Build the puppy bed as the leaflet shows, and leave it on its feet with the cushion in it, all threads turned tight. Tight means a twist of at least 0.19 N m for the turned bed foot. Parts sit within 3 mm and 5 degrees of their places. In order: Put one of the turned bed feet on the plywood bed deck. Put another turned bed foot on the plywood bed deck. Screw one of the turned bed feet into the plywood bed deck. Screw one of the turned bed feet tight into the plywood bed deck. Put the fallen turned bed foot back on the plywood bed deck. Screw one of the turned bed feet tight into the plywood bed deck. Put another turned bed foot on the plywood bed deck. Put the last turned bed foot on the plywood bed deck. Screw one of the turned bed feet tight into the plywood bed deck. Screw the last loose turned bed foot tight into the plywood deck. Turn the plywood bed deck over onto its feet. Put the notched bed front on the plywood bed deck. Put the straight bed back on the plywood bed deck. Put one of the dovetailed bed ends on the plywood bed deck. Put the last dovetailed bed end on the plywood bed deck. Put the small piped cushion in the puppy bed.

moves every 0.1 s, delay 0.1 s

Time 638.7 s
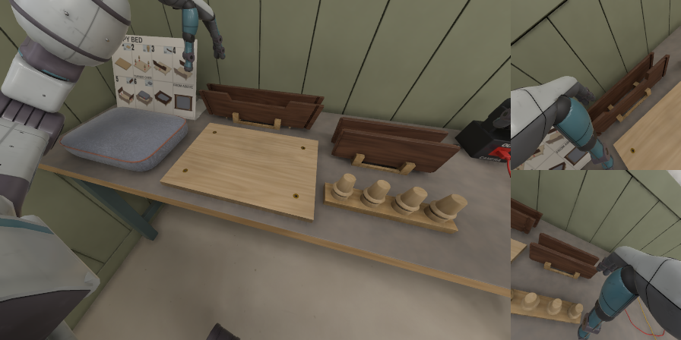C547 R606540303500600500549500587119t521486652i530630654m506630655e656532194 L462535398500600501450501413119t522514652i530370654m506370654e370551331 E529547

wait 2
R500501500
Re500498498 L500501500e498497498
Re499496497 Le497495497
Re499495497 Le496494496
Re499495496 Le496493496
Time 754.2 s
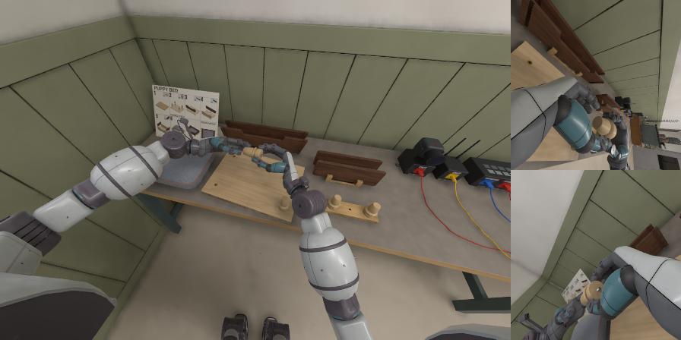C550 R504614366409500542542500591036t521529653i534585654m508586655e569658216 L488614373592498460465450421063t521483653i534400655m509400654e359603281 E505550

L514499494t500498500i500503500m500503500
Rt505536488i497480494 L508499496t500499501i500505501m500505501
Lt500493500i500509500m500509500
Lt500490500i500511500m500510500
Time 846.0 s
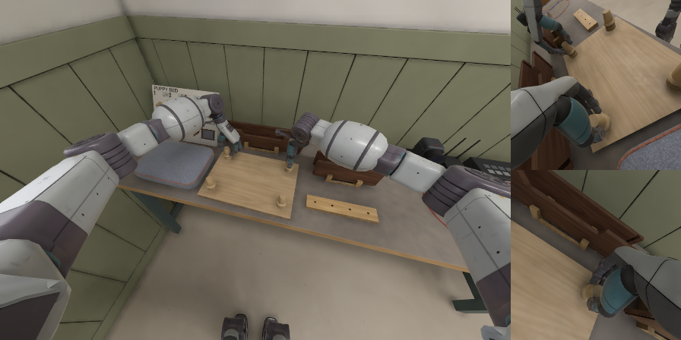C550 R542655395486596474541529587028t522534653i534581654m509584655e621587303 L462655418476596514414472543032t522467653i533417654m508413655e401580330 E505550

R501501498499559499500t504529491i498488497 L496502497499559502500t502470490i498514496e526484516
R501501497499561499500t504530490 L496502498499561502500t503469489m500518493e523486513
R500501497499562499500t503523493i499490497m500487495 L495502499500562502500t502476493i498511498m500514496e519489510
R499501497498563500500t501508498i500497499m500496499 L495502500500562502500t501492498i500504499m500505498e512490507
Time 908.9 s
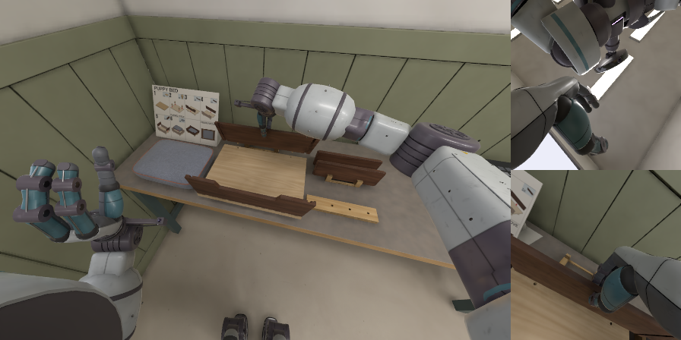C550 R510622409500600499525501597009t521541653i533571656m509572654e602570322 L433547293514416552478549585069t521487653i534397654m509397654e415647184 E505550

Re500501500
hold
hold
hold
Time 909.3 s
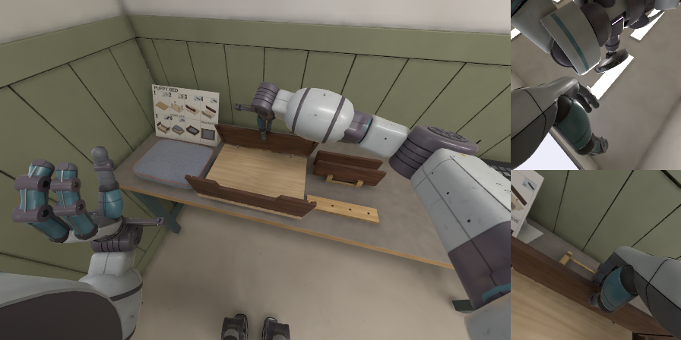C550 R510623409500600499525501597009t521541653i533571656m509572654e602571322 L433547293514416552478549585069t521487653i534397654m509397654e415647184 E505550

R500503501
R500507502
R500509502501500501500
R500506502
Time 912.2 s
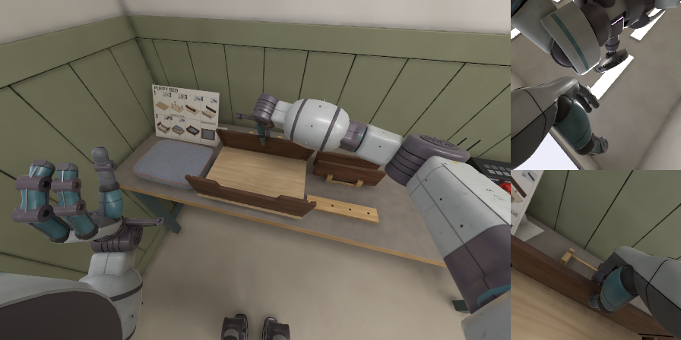C550 R509631410499600501525500597015t521539653i533574656m509574655e601576321 L433547293514416552478549585069t521487653i534397654m509397654e415647184 E505550

Rt500494499i500508499m500507499
Rt500492500i500510499m500510500
Rt501492500i501510499m500510500
Rt501491500i501509499m500510500
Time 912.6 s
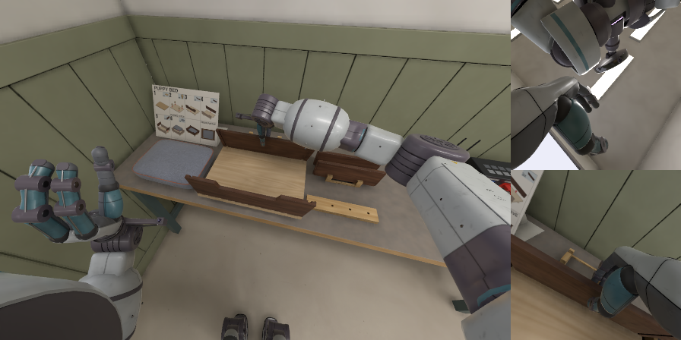C550 R509631410499600501525500597032t521531653i533583655m509584655e601576321 L433547293514416552478549585069t521487653i534397654m509397654e415647184 E505550

Rt500495500i501506500m500506500
hold
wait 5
R500499500
R500494500e501494501
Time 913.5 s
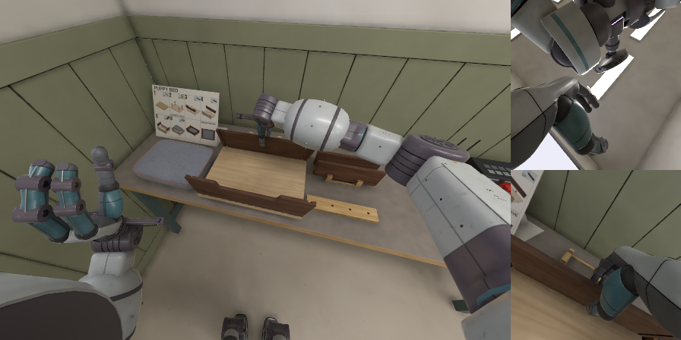C550 R509631410499600501525500597043t521526653i534589655m509590654e601576321 L433547293514416552478549585069t521487653i534397654m509397654e415647184 E505550

R500487500e502490502
R500474500e503486503
R502465499e504484503
R509460497e510481500
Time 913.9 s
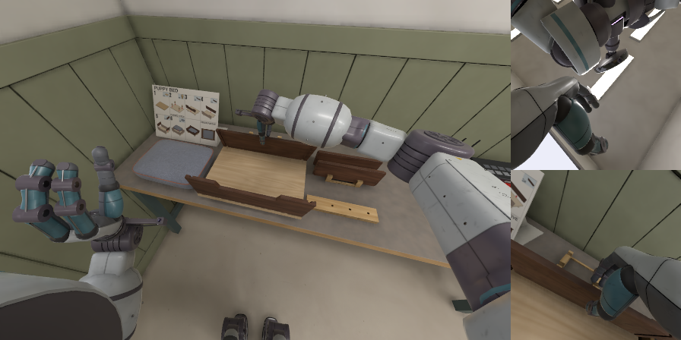C550 R509624410499600501525500597043t521526653i534589655m509590654e603571322 L433547293514416552478549585069t521487653i534397654m509397654e415647184 E505550

R520463494t500503500i500497500m500498500e519482495
R537473489501500500500t500504500e534487485
R553482484502500499500t501515497i499493498m500493498e547491475
R563487480502500499500t500501500i500499500m500498500e554492466
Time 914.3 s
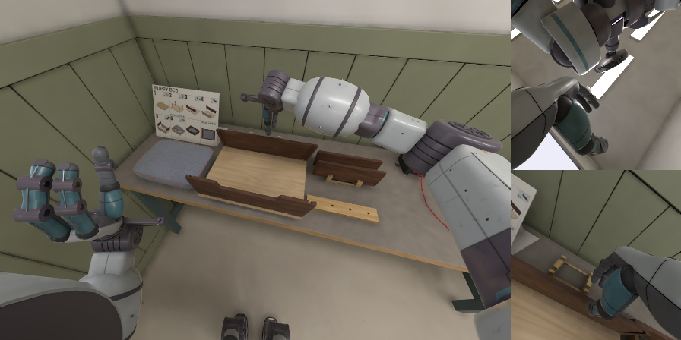C550 R520611407499600502525498597037t521529653i533587655m509588654e616565316 L433547293514416552479549585069t521487653i534397654m509397654e415647184 E505550

R566491479502500499500e554493461
R566497479e552495457
R565503479501500499500e549496454
R565508479502500499500e546497451
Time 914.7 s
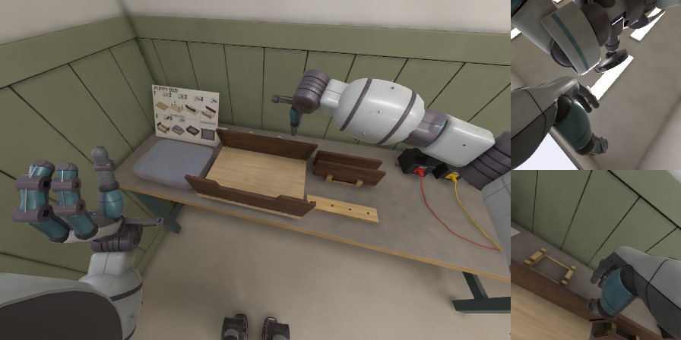C550 R550608398501600506525494597035t521530653i533586655m509586654e637563299 L433547293514416552478549585069t521487653i534397654m509397654e414647184 E505550

R564513479502500499500e543497448
R563520479502500499500e539499448
R562523480502500499500e534499448
R561530480e530500449
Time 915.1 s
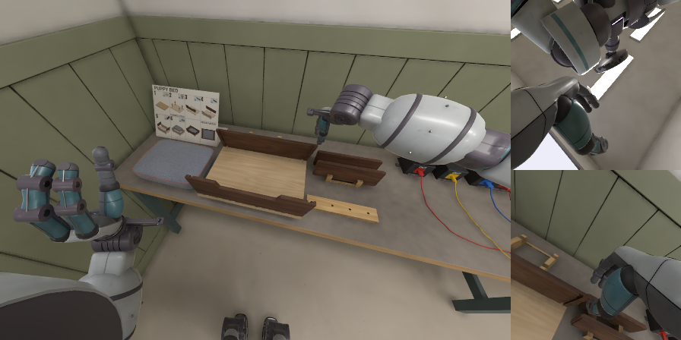C550 R573614390502600509525491596036t521530653i533586655m509586654e653562278 L433547293514416552478549585069t521487653i534397654m509397654e414647184 E505550

R559530482502500500500e526497450
R557535482502500499500e522498452
R554534482503500499500e518497456
R546530485
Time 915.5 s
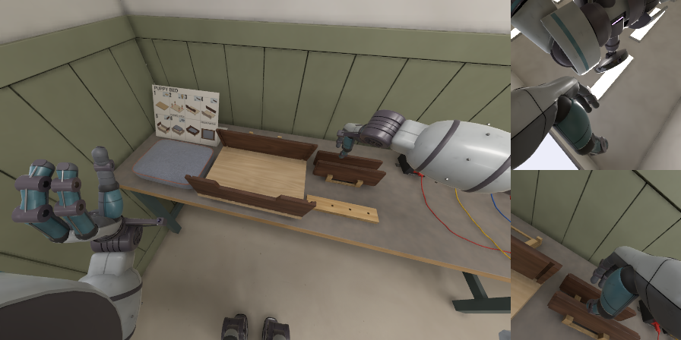C550 R597627383503599512525488596036t521530653i533586655m509586654e662561259 L433547293514416552478549585069t521487653i534397654m509397654e414647185 E505550

R536525488
R519513494
R507504498
hold
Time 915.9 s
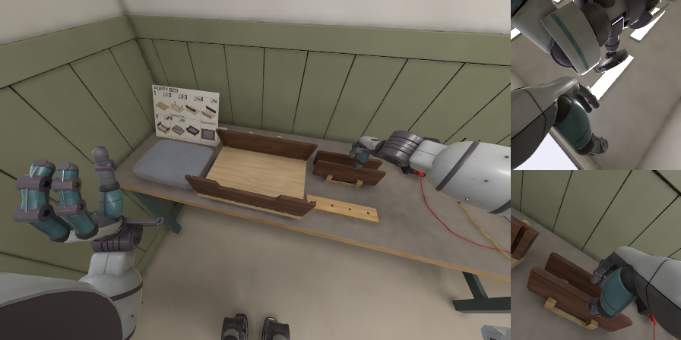C550 R610636379503599513525487596036t521530653i533586655m509586654e665561252 L433547293514416552478549585069t521487653i534397654m509397654e414647185 E505550

hold
hold
hold
R498511502
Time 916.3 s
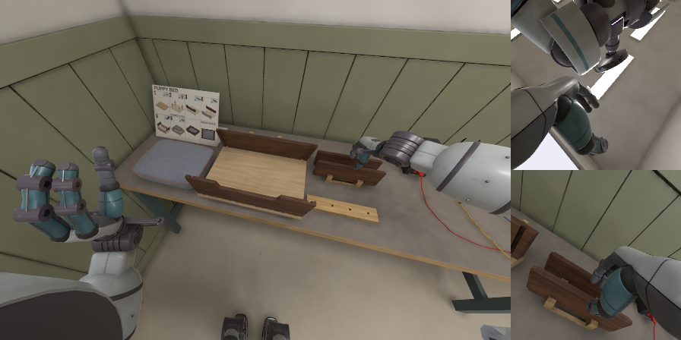C550 R610635379503599513525487596036t521530653i533586655m509586654e665561252 L433547293514416552478549585069t521487653i534397654m509397654e415647184 E505550

R496522504
R496528503
R498524502501500500500t500501500i500497500m500498500
R499519501t500504500i500494500m500495500
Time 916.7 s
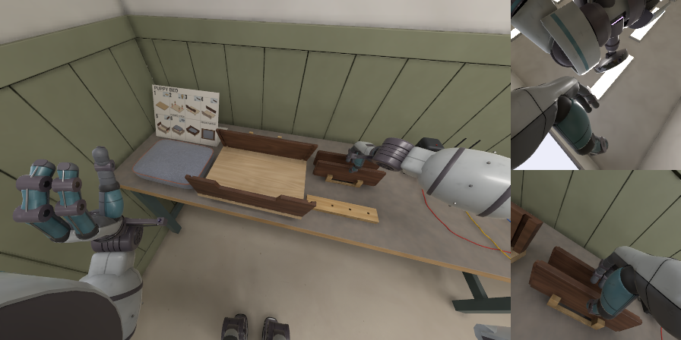C550 R609645380503599513525487596035t521530653i533585655m509586654e663565254 L433547293514416552478549585069t521487653i534397654m509397654e415647184 E505550

R499515500i500494500
R500508500t500504500i500494500m500495500
Rt500504500i500494500m500495500
Rt500504500i500494500m500495500
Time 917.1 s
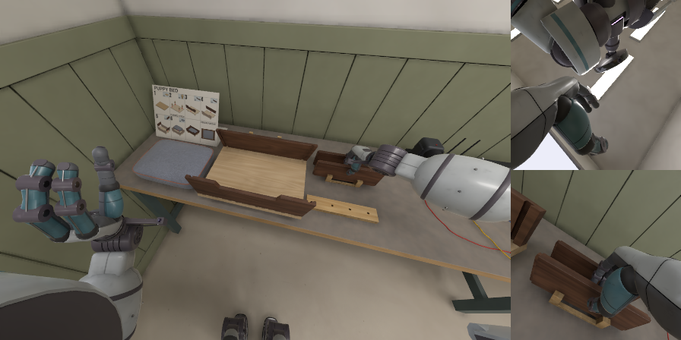C550 R608649380503599514525486596023t521535653i534577655m509579654e663567254 L433547293514416552478549585069t521487653i534397654m509397654e415647184 E505550

Rt500504500i500494500m500495500
Rt500504500i500494500m500495500
Rt500504500i500499499m500495500
Rt500499500m500495500
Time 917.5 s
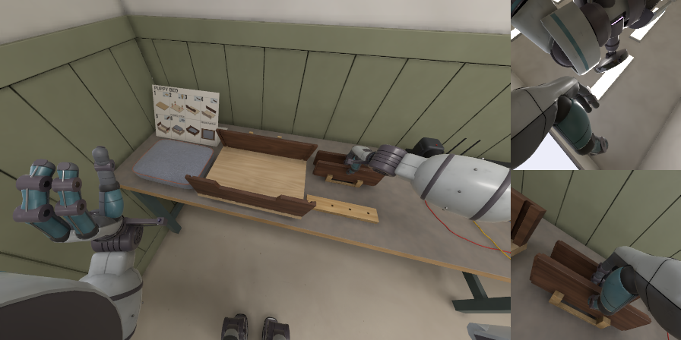C550 R608649380503599514525486596014t522538653i534572655m509573655e663567254 L433547293514416552478549585069t521487653i534397654m509397654e415647184 E505550

Rt500501500i500497500m500499500
Rt501515496i499490498m500494497
Rt503530490i497484495m499488494
Rt504538484i496481492m498484491
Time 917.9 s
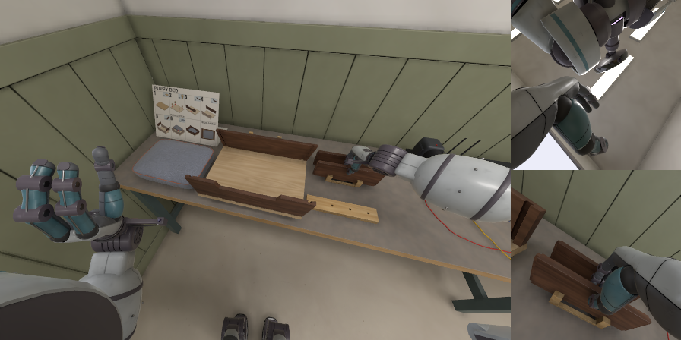C550 R608649380503599513525486596010t522540653i534571655m509571654e663567254 L433547293514416552478549585069t521487653i534397654m509397654e415647184 E505550

Ri496480491
R500498500t505537484i496479491m499482491
R500489500
R500476500e503488499
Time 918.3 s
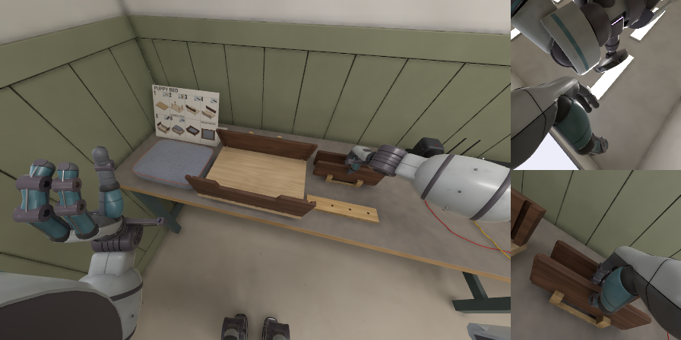C550 R608648380503599513525486596009t521541653i534570655m509571654e663566254 L433547293514416552478549585069t521487653i534397654m509397654e415647184 E505550

R500462499e505482497
R498453497
R497449491
R492448486499499500500
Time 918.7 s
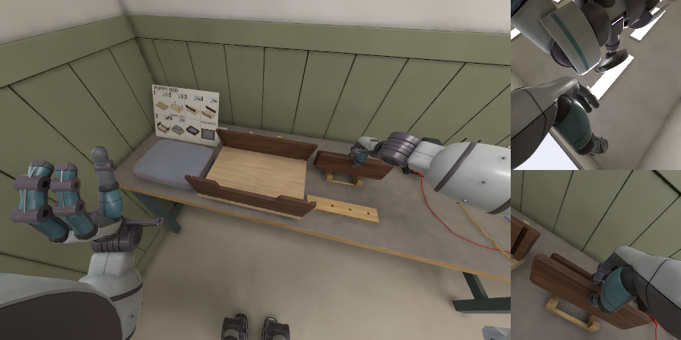C550 R608630378503599514525486596009t521541653i534570655m509571654e665559251 L433547292514416552478549585069t521487653i534397654m509397654e415647184 E505550

R482453485499496500500
R467458489498492500500
R452466497497488500500e496493518
R441470504497485501500e491496530
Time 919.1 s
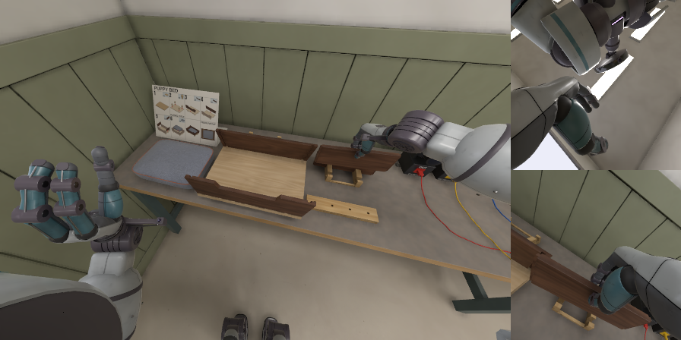C550 R596613374502599512515488598009t521541653i534570655m509571654e665555252 L433547293514416552478548585069t521487653i534397654m509397654e414647185 E505550

R435474508497483501500e486499539
R433475508496482500500e483501543
R433475508497482500500e480500546
R433476507497482500500e478498546
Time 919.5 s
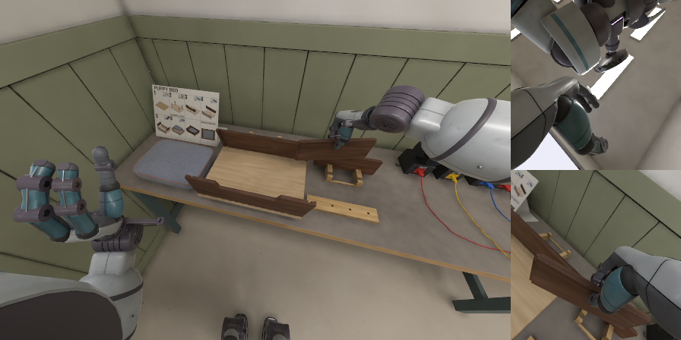C550 R569603377500600508490492599009t521541653i534570655m509571654e659555269 L433547293513416552478549585069t521487653i534397654m509397654e415647184 E505550

R433479507496482500500e475498547
R433479508497482500500e471497548
R432482508497482500500e468497549
R431485507497482500500e464497549
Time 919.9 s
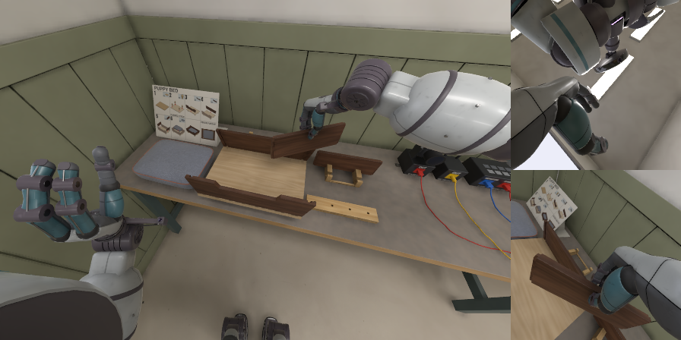C550 R541595379499600503465497594009t521541653i534570655m509571654e647554289 L433547293513416552478549585069t521487653i534397654m509397654e415647184 E505550

R431486507497482499500e460496548
R431487507497482499500e456495546
R430491507497482499500e453496545
R430494507498482499500e450497543
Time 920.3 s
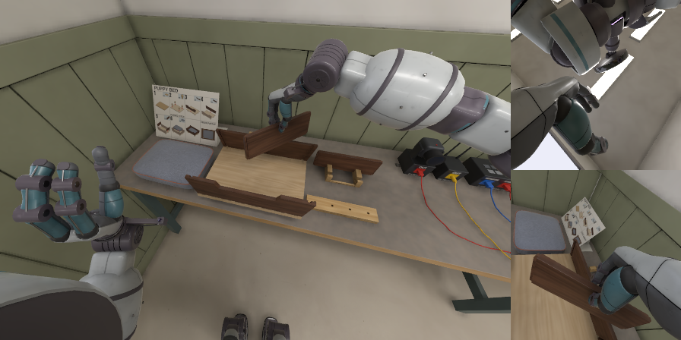C550 R513590382501600498442502582009t521541653i534570655m509571654e629552309 L433547293513416552479549585069t521487653i534397654m509397654e415647184 E505550

R430496507498482499500e447498540
R430497508498482498500e443498537
R430500507498481498500e440498534
R430503507498481498500e437500531
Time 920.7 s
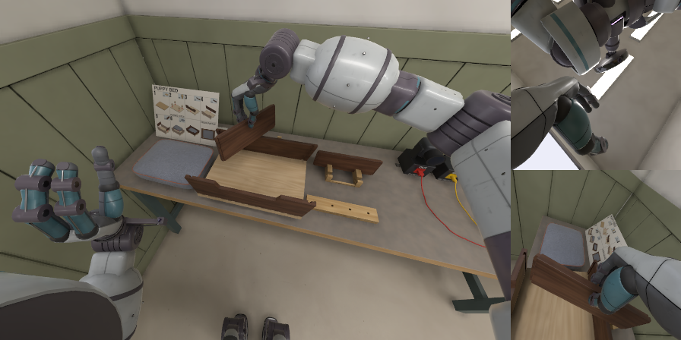C550 R484590385505600495423507564009t521541653i534570655m509571654e605551325 L433547293513416552479549585069t521487653i534397654m509397654e415647184 E505550

R430504507499482498500e435500527
R430504507499482498500e431500524
R430506506499482498500e429500520
R433508506499483498500e429502515
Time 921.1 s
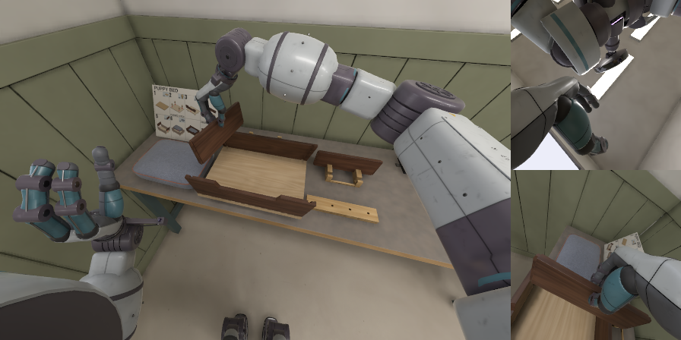C550 R456592387510599494409511541009t521541653i534570655m509571654e577551335 L433547293513416552479549585069t521487653i534397654m509397654e415647184 E505550

R445511504500486498500e440503509
R461514503500489499500e456505504
R482517501500494500500
R497515500
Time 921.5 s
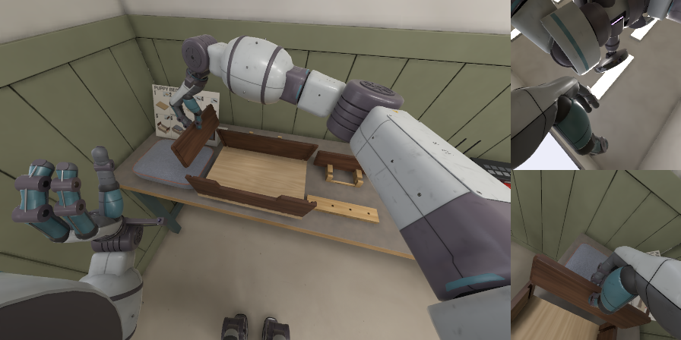C550 R438598389513599495404514525009t521541653i534570655m509571654e558553337 L433547293513416552479549585069t521487653i534397654m509397654e415647184 E505550

R504508500501500500500
hold
hold
R499499499
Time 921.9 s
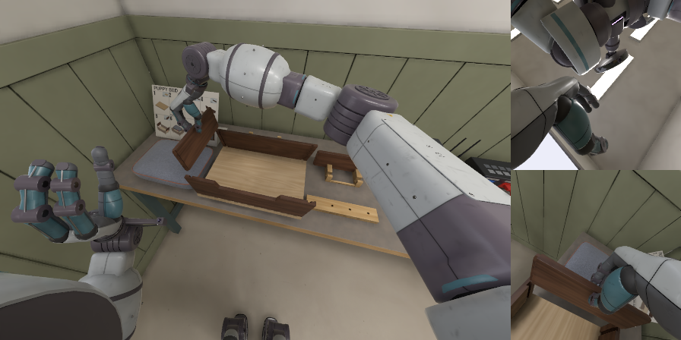C550 R439600389513599496404514525009t521541653i534570655m509571654e558554337 L433547293514416552478549585069t521487653i534397654m509397654e415647184 E505550

hold
hold
R501503499500501499500
R501506497499501498500
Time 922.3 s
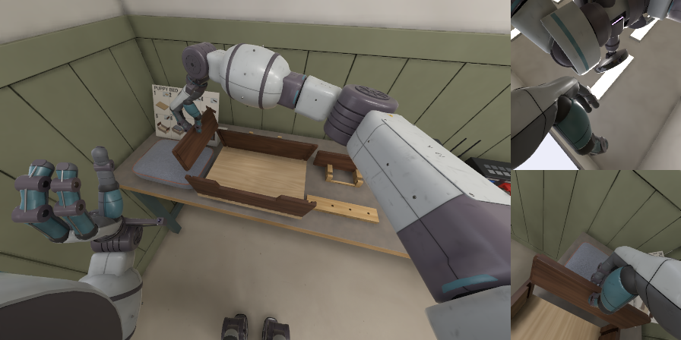C550 R439601388513599495404514526009t521541653i534570655m509571654e558554337 L433547293514416552478549585069t521487653i534397654m509397654e415647184 E505550

R500508495499501497500
R499505496500501497500
R499502498
R500500499
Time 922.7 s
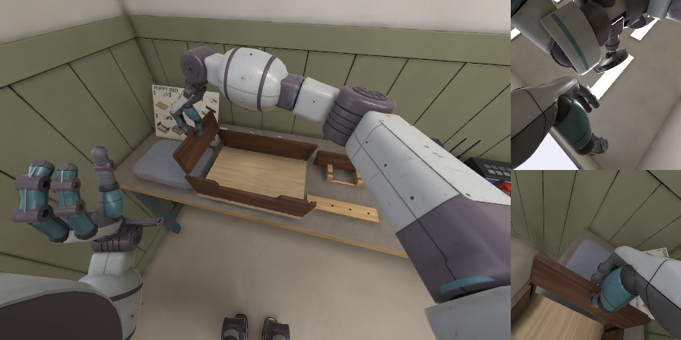C550 R439604387517598495405517527009t521541653i534570655m509571654e557555337 L433547293514416552478549585069t521487653i534397654m509397654e415647184 E505550

hold
hold
R501503500
R502506500499500499500
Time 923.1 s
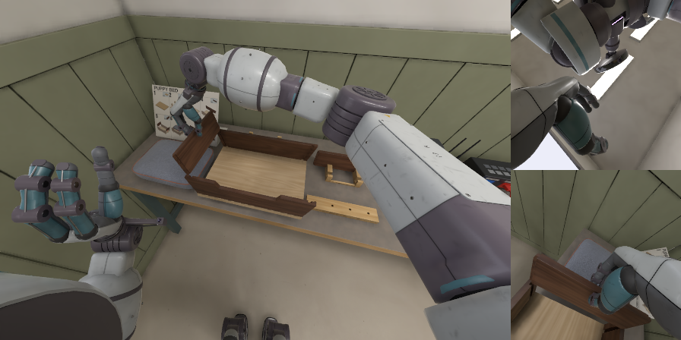C550 R439604387517598495405517527009t521541653i534570655m509571654e557555337 L433547293514416552478549585069t521487653i534397654m509397654e415647184 E505550

R502506500
R501502501499500500500
R500500501
R499500501499499500500
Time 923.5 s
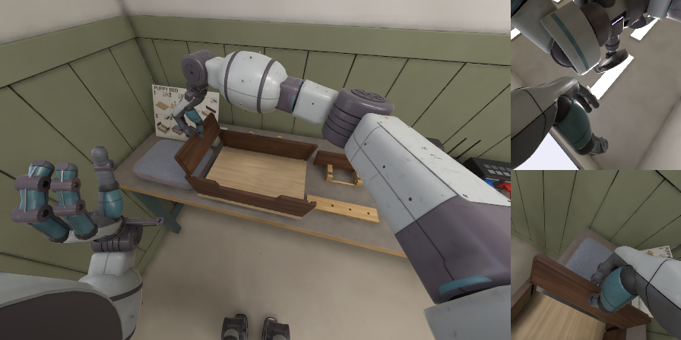C550 R439606387517598493405518527009t521541653i534570655m509571654e557556337 L433547293514416552478549585069t521487653i534397654m509397654e415647184 E505550

R498500500498499500500t506537484i496479491m498483491
R498501500498499500500
R499501501499499500500
R500500502
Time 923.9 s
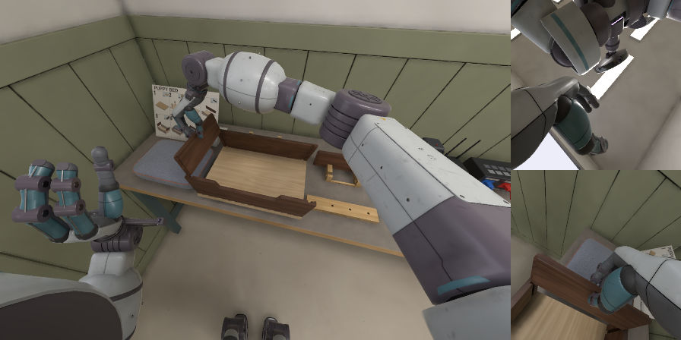C550 R439607387517598492405519525009t522541653i535570655m509571654e555557336 L433547293514416552478549585069t521487653i534397654m509397654e415647184 E505550

R502500502
R504500502500500501500
R504501502
R503501501501500500500
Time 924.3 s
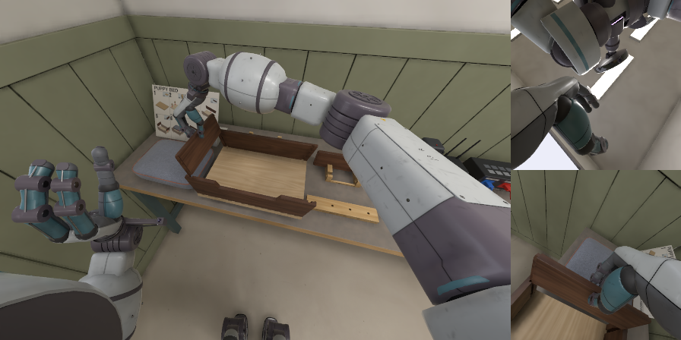C550 R440607388516598492405518525009t522541653i535570655m509571654e556557336 L433547293514416552478549585069t521487653i534397654m509397654e415647184 E505550

R501502499
R500501498502500499500
R499501499
R499501500502501500500
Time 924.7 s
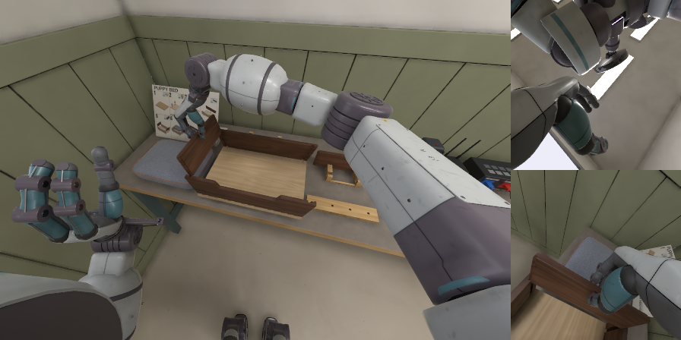C550 R440608388517598494405518526009t522541653i535570655m509571654e557557336 L433547293514416552478549585069t521487653i534397654m509397654e415647184 E505550

R498501500
R498501499501501500500
R498500499501501499500
R498500499
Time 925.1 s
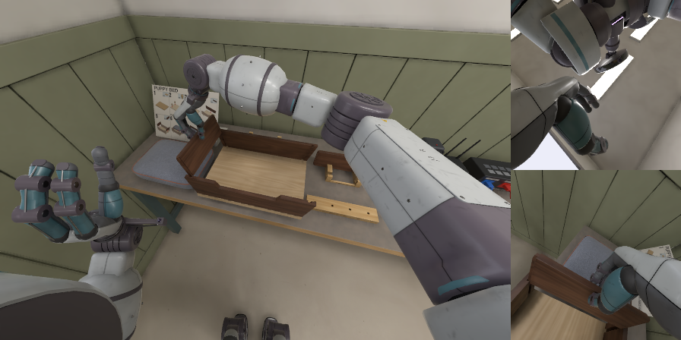C550 R440609388518598495406518527009t522541653i535570655m509571654e557557336 L433547293514416552478549585069t521487653i534397654m509397654e415647184 E505550

R500501498501499500500
R501501497
R502501497
Rt506537484i494478491
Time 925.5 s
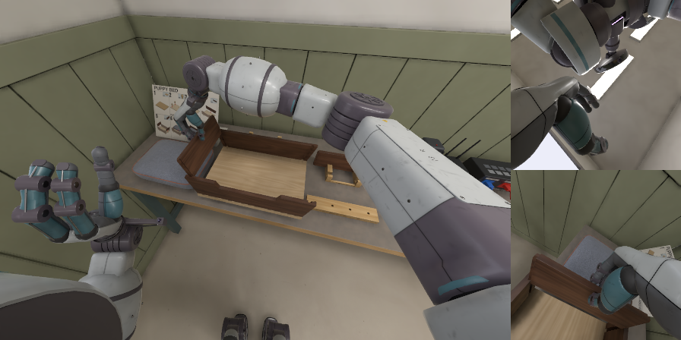C550 R440609387518598496405518527009t522541653i535570655m509571654e557558336 L433547293514416552478549585069t521487653i534397654m509397654e415647184 E505550

R500499500
Re500496500
hold
R500499500500499500500
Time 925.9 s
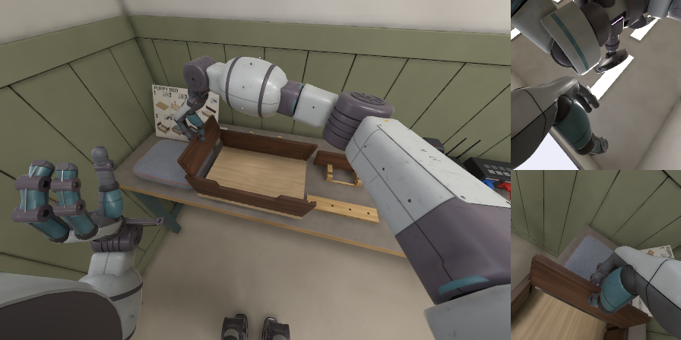C550 R440609387518598496405518527009t522540653i536569655m509571654e558557336 L433547293514416552478549585069t521487653i534397654m509397654e415647184 E505550

hold
hold
R501501500500501500500
R502506500499501501500
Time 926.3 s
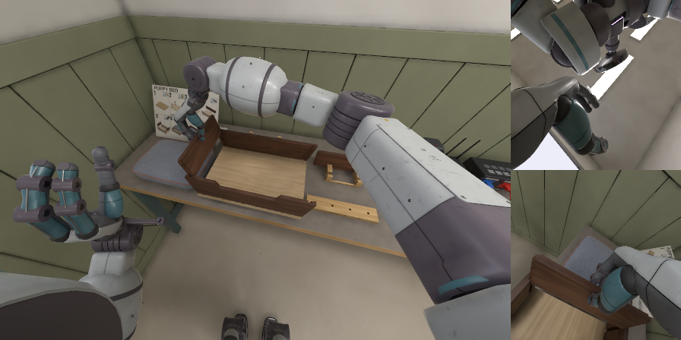C550 R440610387518598496405518527009t522540653i536569655m509571654e558557336 L433547293514416552478549585069t521487653i534397654m509397654e415647184 E505550

R504512499
R505517499
R506521498t506538484i493478490m499484492
R506525498
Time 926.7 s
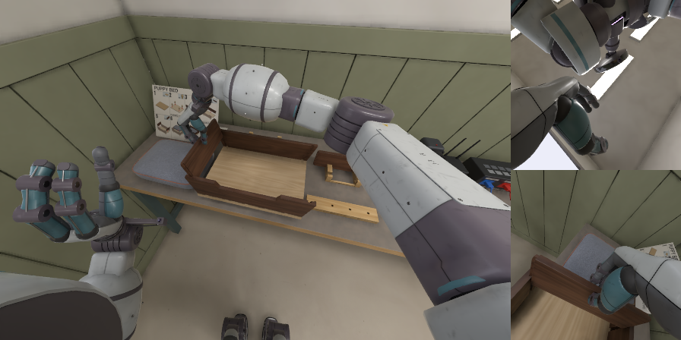C550 R442617387517598495405518527009t522540653i535570655m510571654e560562335 L433547293514416552478549585069t521487653i534397654m509397654e415647184 E505550

R507526498e507512497
R506524498e506510497
R505521498e505509497
R505518498
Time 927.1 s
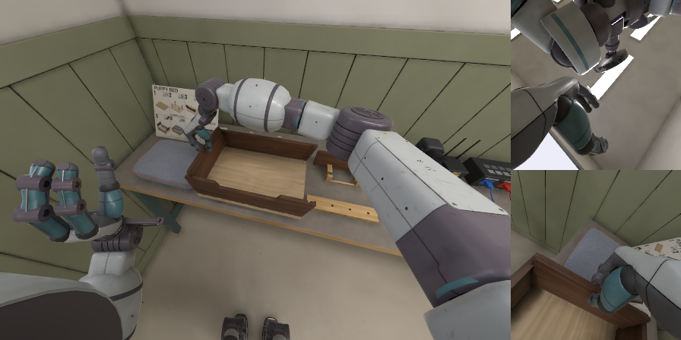C550 R444627386517598495405517527009t522540653i532570655m511571654e562567334 L433547293514416552478549585069t521487653i534397654m509397654e415647184 E505550

R504514499
R503511499
R501505500
hold
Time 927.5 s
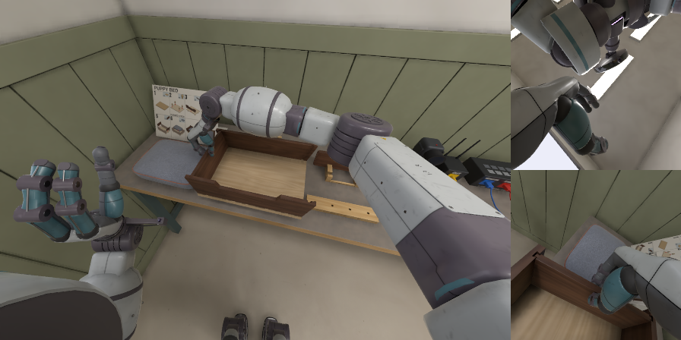C550 R446631386517598495405517527009t522540653i532570655m511571654e563569334 L433547293514416552478549585069t521487653i534397654m509397654e415647185 E505550

hold
R500502500500501500500
hold
R501502500
R501503500t505529489i498483493m497488494
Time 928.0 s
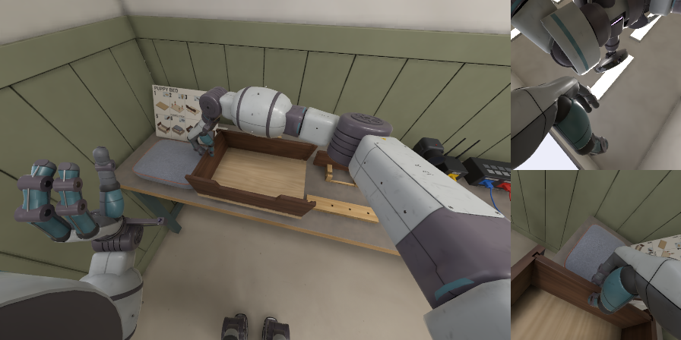C550 R446631386517598495405517527009t522540653i532570655m511571654e563569334 L433547293514416552478549585069t521487653i534397654m509397654e415647185 E505550

Rt501510497i500494498m499496498
Rt500499500i500501500m501500500
Rm501501500
Ri499501500
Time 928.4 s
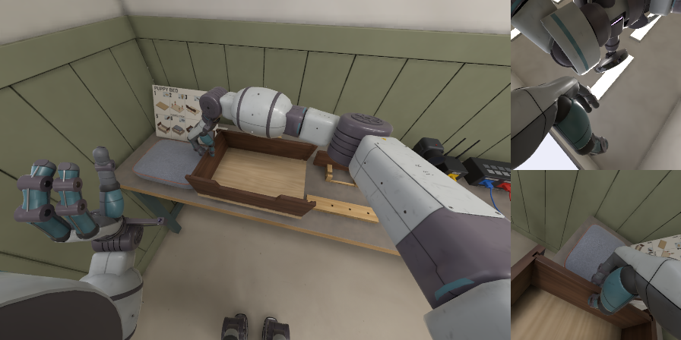C550 R446632386517598495405517527013t522538653i532571655m511572655e563569334 L433547293514416552478549585069t521487653i534397654m509397654e415647184 E505550

Rt501500500i499501500m500501500
Rt500498500i499503500m500503500
Rt500495499i500508499m500508499
Rt500492499i501511499m499510499
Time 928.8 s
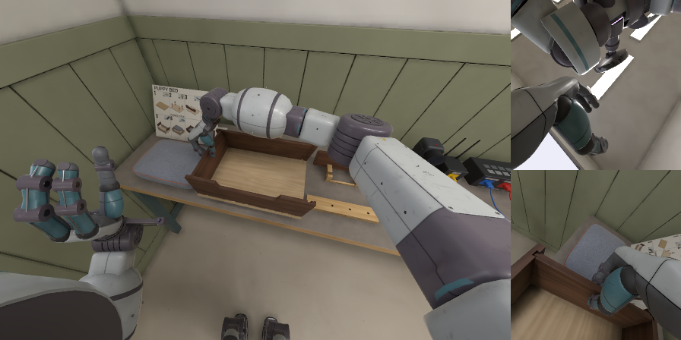C550 R446632386517598495405517527019t522536653i531575655m511576654e563570334 L433547293514416552478549585069t521487653i534397654m509397654e415647185 E505550

Rt500491500i502511500m499510500
Rt500491501i502510500m499510501
Rt500496501m499506501
Rt500499500
